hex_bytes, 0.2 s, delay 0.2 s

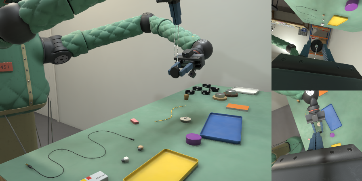R 147 -46 855, 25 93 27, 74 0 -68, 1. L 152 138 860, -63 35 -69, 73 -2 -68, 40. Camera 349, 0 23 97, 100 1 0

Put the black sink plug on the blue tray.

7D680086F800800800FFF8017F9800800800800A70
